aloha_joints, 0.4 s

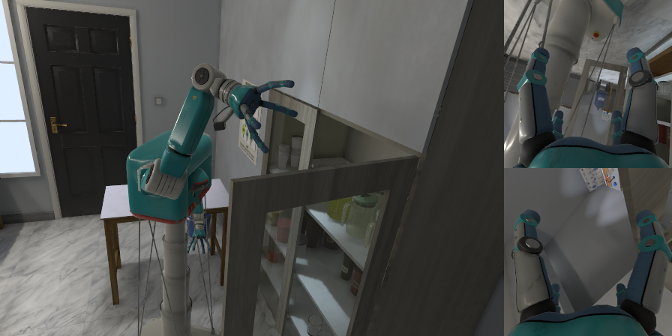R joints 99 75 -23 75 44 -95 -69, 498 -535 1745, 89 -37 -27, 39 92 0, 126, tips 0 -82 118, 81 0 117, 0 82 118, -83 0 117. L joints -19 32 -48 47 -31 39 -9, 22 280 684, 24 -68 -69, 18 73 -66, 126, tips 0 73 123, 73 0 123, 0 -73 123, -73 0 123. Torso joints 666. Base. Camera 570 -1232 1911, -16 91 -38, 98 20 8
[-0.334, 0.552, -0.843, 0.821, -0.543, 0.687, -0.165, 1.00, 0.000, 0.073, 0.123, 0.073, 0.000, 0.123, 0.000, -0.073, 0.123, -0.073, 0.000, 0.123, 1.737, 1.308, -0.393, 1.309, 0.774, -1.653, -1.203, 1.00, 0.000, -0.082, 0.118, 0.081, 0.000, 0.117, 0.000, 0.082, 0.118, -0.083, 0.000, 0.117, 0.666, 0.000, 0.000, 0.000]

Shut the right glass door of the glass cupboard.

[-0.334, 0.552, -0.842, 0.821, -0.543, 0.687, -0.165, 1.00, 0.000, 0.073, 0.123, 0.073, 0.000, 0.123, 0.000, -0.073, 0.123, -0.073, 0.000, 0.123, 1.742, 1.277, -0.409, 1.085, 0.753, -1.487, -1.332, 1.00, 0.000, -0.082, 0.118, 0.082, 0.000, 0.117, 0.000, 0.082, 0.117, -0.083, 0.000, 0.117, 0.666, 0.000, 0.000, 0.000]
